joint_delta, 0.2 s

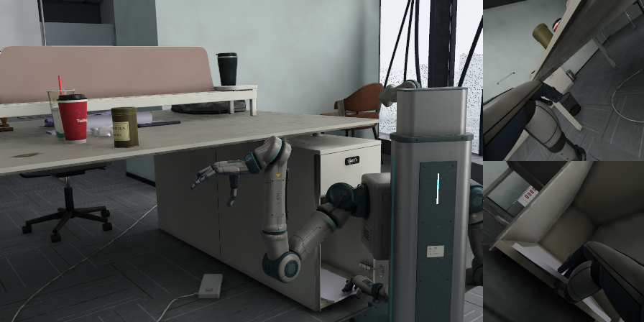R joints 4 24 115 88 -110 32 -64, 416 99 56, 57 43 -70, 57 41 71, 12, tips 15 34 123, 21 64 123, 4 59 124, -12 56 119, -28 51 106. L joints 142 138 139 129 -72 -159 72, -50 610 613, 3 47 -88, -5 -88 -48, 93, tips 15 10 122, 21 -103 119, 4 -105 123, -13 -106 119, -28 -102 98. Torso joints 187. Camera -1419 549 955, 98 -2 -18, -3 -100 -4

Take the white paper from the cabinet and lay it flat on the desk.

R498501502503503499497488t500508499i500500499m500493499r500495500l500500500
